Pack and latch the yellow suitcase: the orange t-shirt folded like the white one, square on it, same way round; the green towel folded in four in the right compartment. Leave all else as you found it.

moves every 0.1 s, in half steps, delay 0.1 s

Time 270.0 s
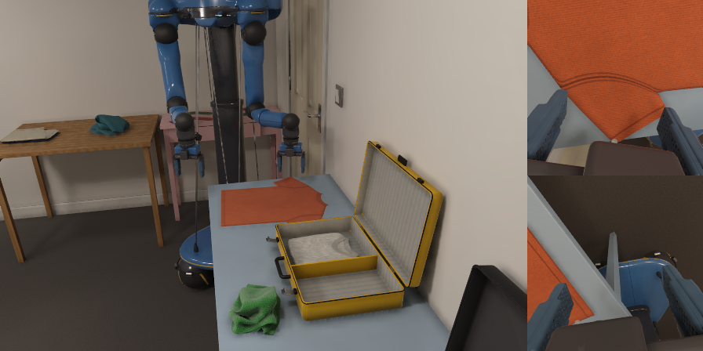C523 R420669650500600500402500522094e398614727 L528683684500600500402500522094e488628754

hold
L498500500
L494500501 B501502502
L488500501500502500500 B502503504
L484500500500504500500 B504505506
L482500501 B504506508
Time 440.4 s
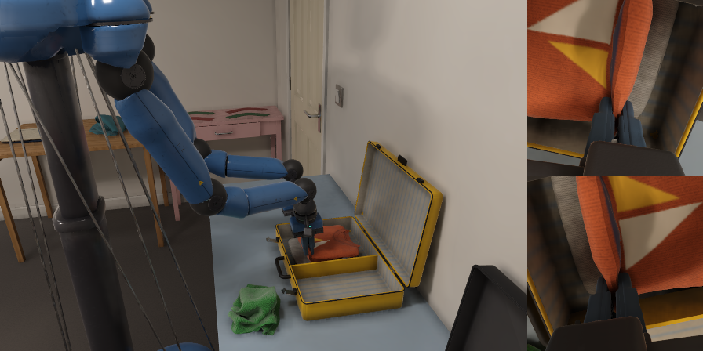C523 R531690532507599508599492515008e462613484 L526690562509599494402508484008e443614568

R494508500 L492506500
R496502499 L498504499
hold
R500500500
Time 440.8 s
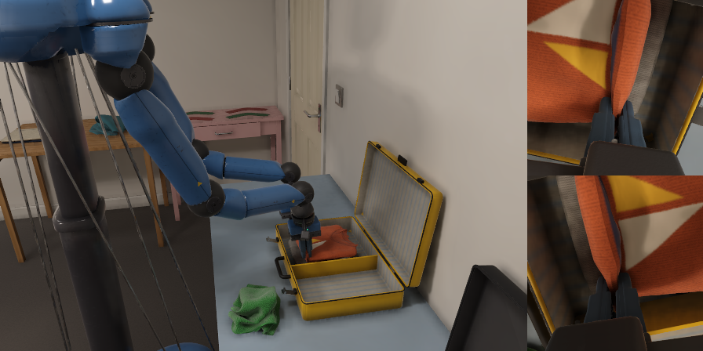C523 R530692532507599508599492515008e461614484 L525692562509599494402508484008e441614567

hold
hold
hold
R496498499500500500507 L494498500500500500510
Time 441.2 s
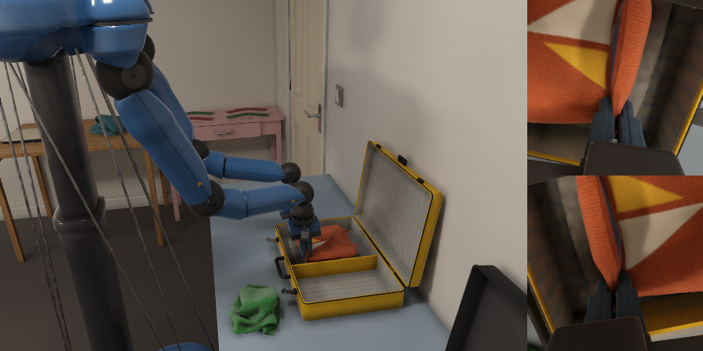C523 R530692532507599508599492515008e461614484 L525692562509599494402508484008e442614567

R489498499500500500532 L489498499500500500532
R481500497 L483500498
R478498495500500500533 L477498498500500500534
R485488498 L483488498
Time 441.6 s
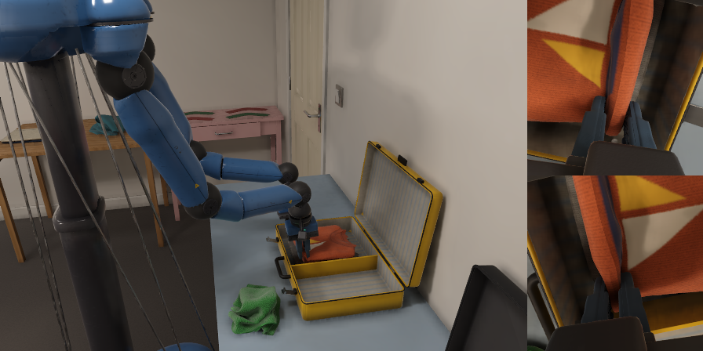C523 R527692531507599508599492515019e459615483 L522692562509599494402508484029e439615567

R494476500500500500517 L493476498500500500507
R500466500 L502466500
R502462500500500500504 L502462500500500500504
R502464501 L502464501
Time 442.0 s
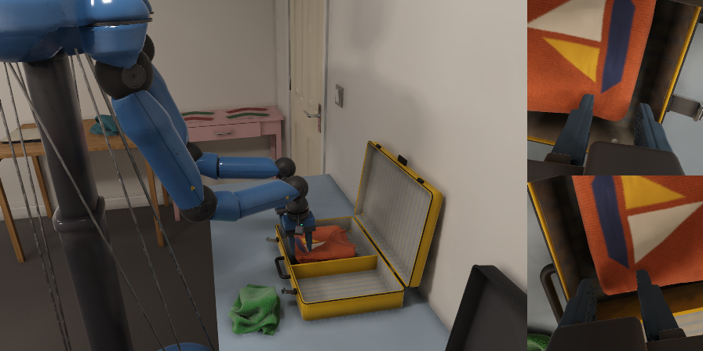C523 R526686531508599508599491515047e456616481 L521686561510599494402509484047e436616567

R502468501500500500504 L502468501500500500503
R506470500 L506470500
R511472501500500500503 L511472501500500502504
R517472504 L517472504
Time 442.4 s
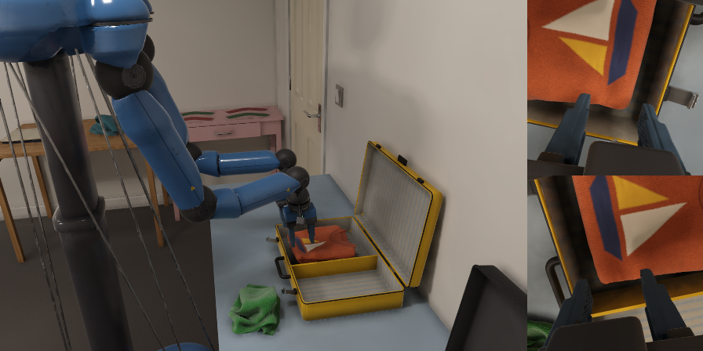C523 R527679531508599508599491515054e456616481 L522679562510599494402509484054e436616567

R521472503500500500504 L524472504500500500504
R526474504 L526474504
R526476504 L526476504
R521480503 L519480503
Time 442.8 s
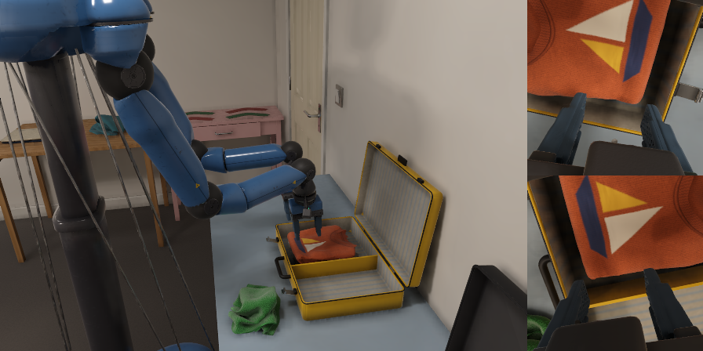C523 R532673532508599508598491515058e460614483 L527673563509599494402508484058e441615568

R515486502 L515486500
hold
R502498500500500500503 L502498500500500500503
hold
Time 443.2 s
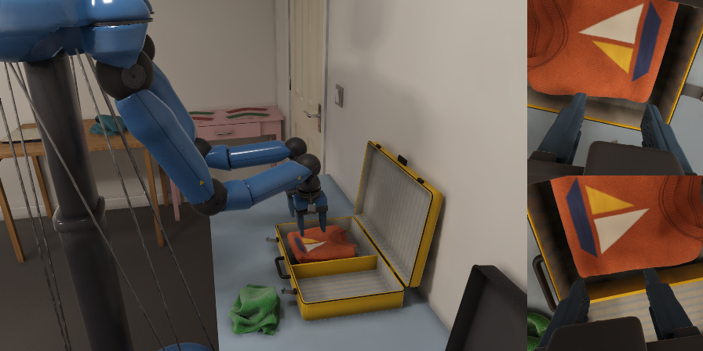C523 R535671532508599508599491515058e463613484 L529671563509599494402508484058e444613568

hold
hold
L500500500500500500503
L500500500500500500503
L500500500500500500503
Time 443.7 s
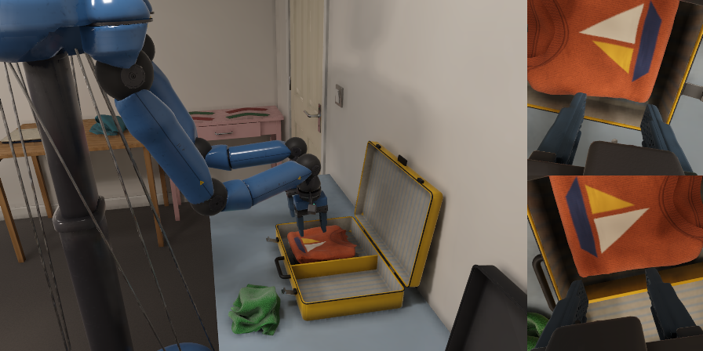C523 R535671532508599508599491515061e463613484 L530671563509599494402508484058e444613568

hold
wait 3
B497499499
B488495497
B475490495
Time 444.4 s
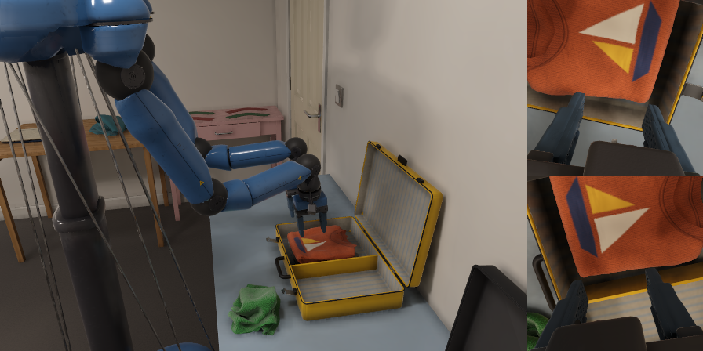C523 R535671532507599508599491515061e463613484 L530671563509599494402508485061e444613567

L493494496 B462486493
B452483491
B446480489
B444479488
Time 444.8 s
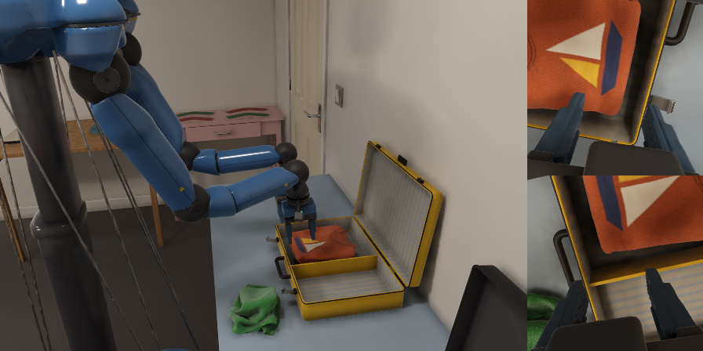C523 R522671521507599508599492513061e449613474 L518671551508599494401508487061e432613558

B446480489
B452482490
B460485492
B471489494
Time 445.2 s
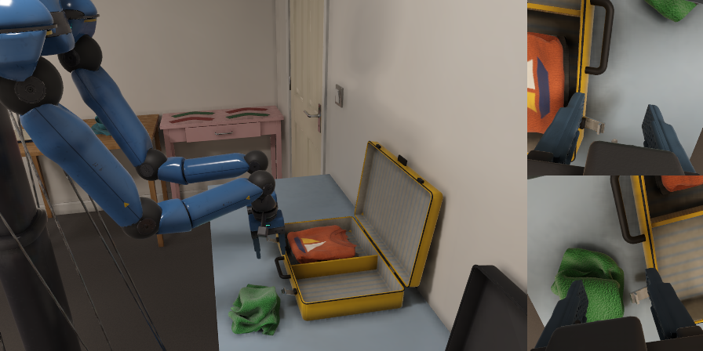C523 R499670501508599508599491509061e425613458 L496670532509599494401508490061e411613542

B483493496
hold
hold
hold
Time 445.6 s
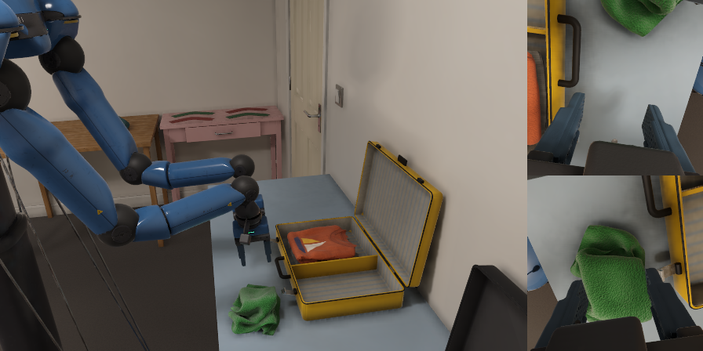C523 R491670495509599508599491508061e417613452 L488670526509599494401509491061e404613537

hold
hold
hold
hold
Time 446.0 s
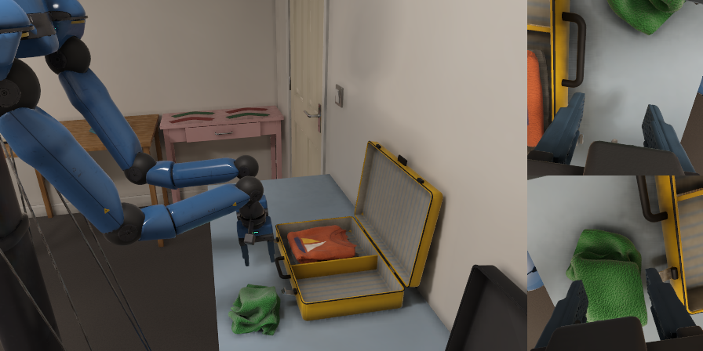C523 R493671496508599507599492508061e417613453 L490671527508599494401508491061e405613537

hold
hold
hold
R500494484 L499494494
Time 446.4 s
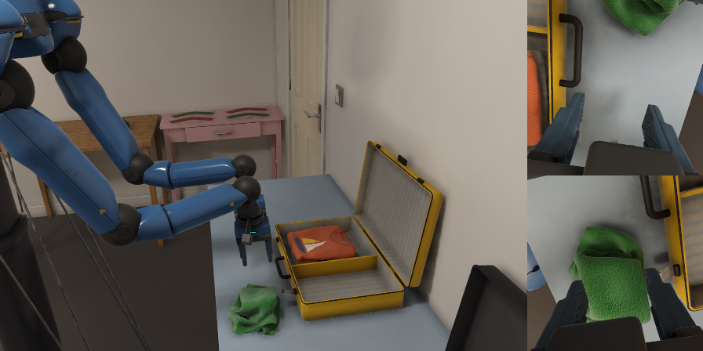C523 R492671495508599508599491508061e417613452 L489671526509599494401508491061e404613537

R499486463499498502500 L493486487502498501500
R498478443497496503500 L489478480503496503500
R499474432497496503500 L488474476503496505500
R500474428495496505500 L490474476503496505500
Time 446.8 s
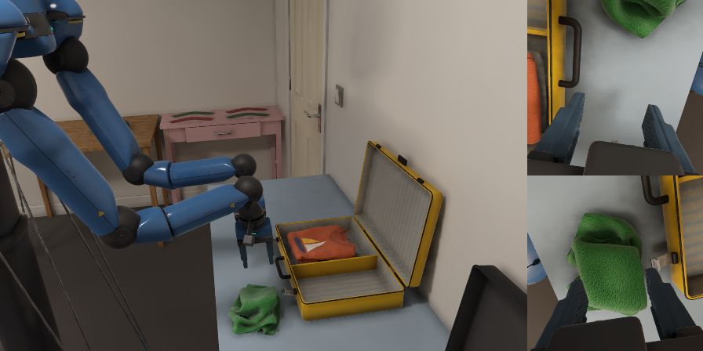C523 R492668488507600506599493510061e416614450 L488668524508600495401507490061e404613536

R500474428495496505500 L492474475503498505500
R500474428495496503500 L492474477501498506500
R500476428495498503500 L488474478501496506500
R498474428495498505500 L488474476503496505500
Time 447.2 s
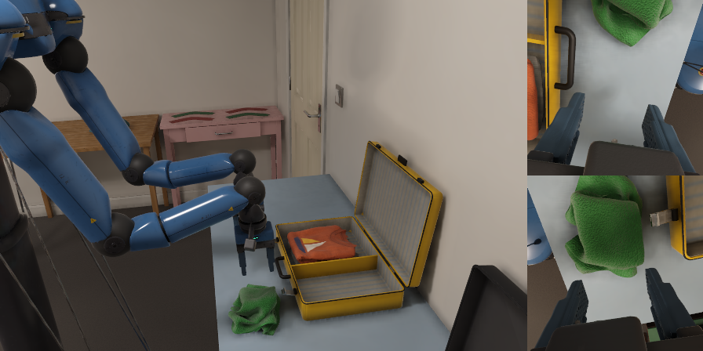C523 R492662472504600504599496513061e415615444 L486662518504600497401503488061e405612534

R499474430495496505500 L488474476503496503500
R500480444 L491480482503498503500
R501486463497498503500 L495486487
R499494482 L499492494500498502500
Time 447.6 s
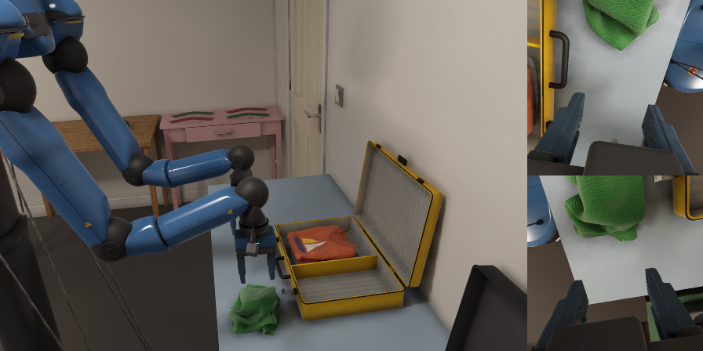C523 R492657457501600501599499515061e415615441 L483657514501600500401501485061e406612531

L500498500
hold
hold
R500498500
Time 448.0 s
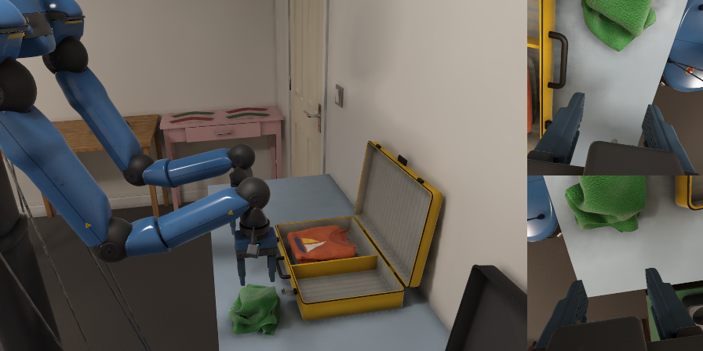C523 R492656455499600500599501515061e416615440 L483656513500600500401500484061e407611531

hold
L498500499
R500498498
hold
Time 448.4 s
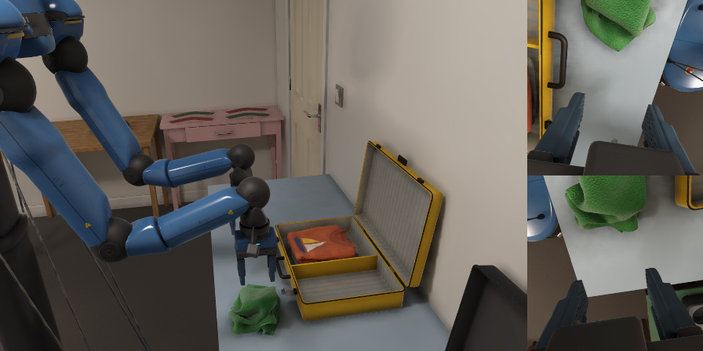C523 R492656455499600500599501515061e416615440 L483656513500600500401500484061e407612531

hold
hold
L500502498500492500497
L499504496500482500496
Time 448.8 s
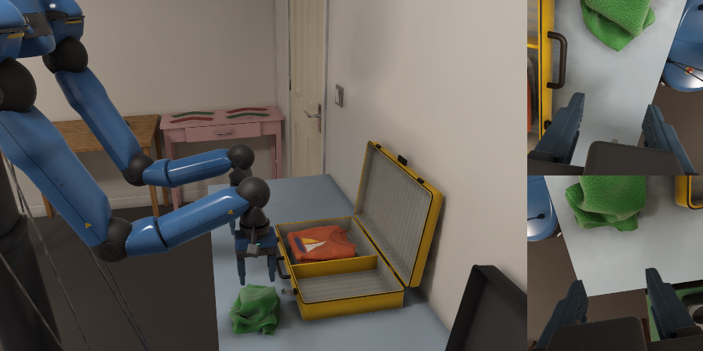C523 R492656455499600500599501515061e416615440 L483656513500600500401500483061e406612531

L501508496500474500500
L501512496498468500500
L501512496498464500500
L501514496500464500497
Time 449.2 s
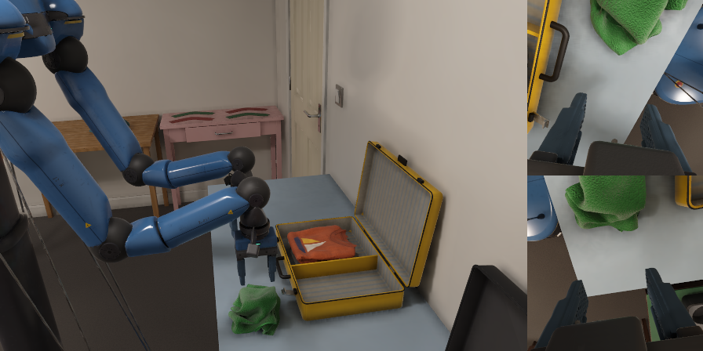C523 R492656454499600500599501515061e416615440 L483659512500600499407499463057e406612531

L500516494500464500500
L500516494498464500500
L500516494498464500500
L501516496500464500496
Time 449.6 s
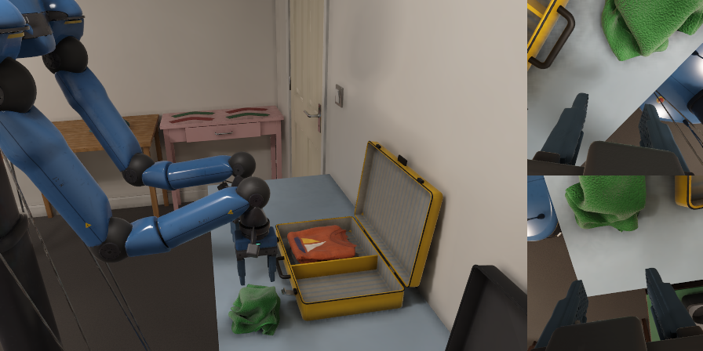C523 R492656454499600500599501515061e416615440 L483662511499600498421498438054e406612530

L501516496500464502500
L501518496499466502500
L500518494498466500500
L499518494500464500497
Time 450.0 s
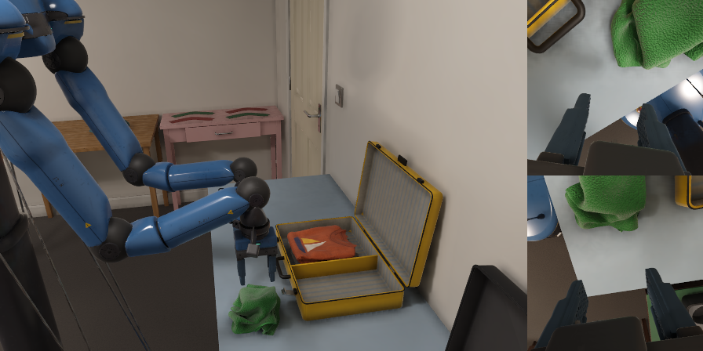C523 R492656455499600500599501515061e416615440 L484666509499600498441497419050e407611530

L500520494500464500500
L501520496498464500500
L501520496498464500500
L501520496500466500497
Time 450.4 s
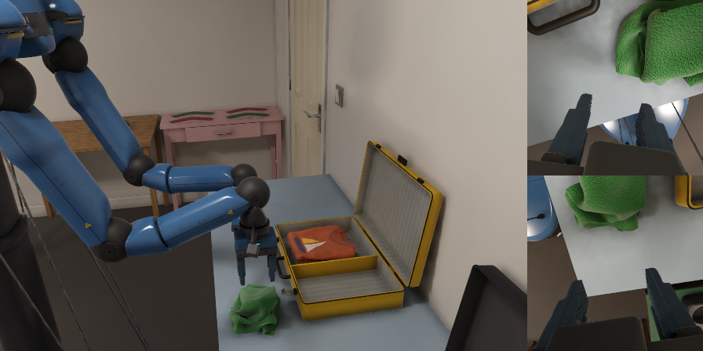C523 R492656454499600500599501515061e416615440 L484671508499600497466497406047e407611530

L501520496500466500500
L501522496498464500500
L502524493498464499500
L500524494498464499497
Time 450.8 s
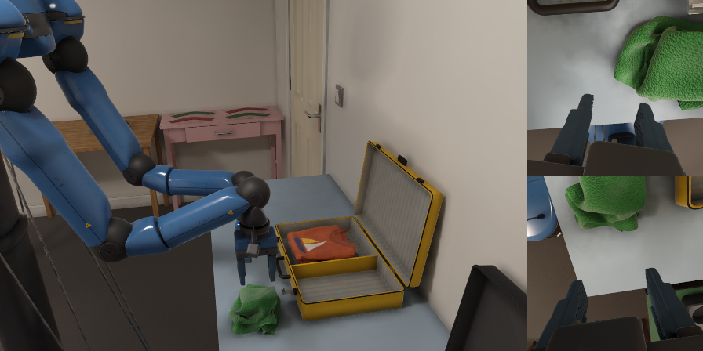C523 R492656455499600500599501515061e416615440 L484676507500600496493496400044e407611530

L501524496498464500500
L503526495498464500500
L503528495498466499500
L501528496498466499500
